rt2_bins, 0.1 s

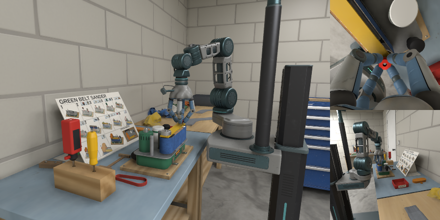R 290 157 164, 0 -1 -100, 26 -97 0, 19, tips 0 -19 156, 19 0 157, 0 19 156, -19 0 157. Base. Camera -93 1059 370, 45 -88 -17, -89 -46 1

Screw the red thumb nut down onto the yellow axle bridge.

0 128 128 127 128 128 120 248 128 128 128 128 128 128 128 128 128 128 128 128 128 128 128
